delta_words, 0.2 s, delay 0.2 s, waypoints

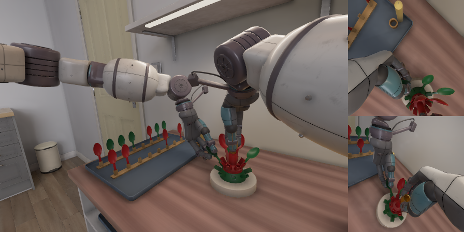R 155 193 452, 0 100 0, 37 0 93, 17, tips 21 39 152, 34 76 154, 9 76 153. L 111 257 536, 46 53 -71, 21 -84 -50, 7, tips 21 -43 152, 34 -70 155, 9 -71 154. Base. Camera 323, -2 23 97, 100 7 0

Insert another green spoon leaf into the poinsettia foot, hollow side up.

R left 1 down 2 close 15t503523492i498489496m500491496 L left 6 up 7 away 10 tipaway 0 open 24t500513501i499486500m500487501 B500500500
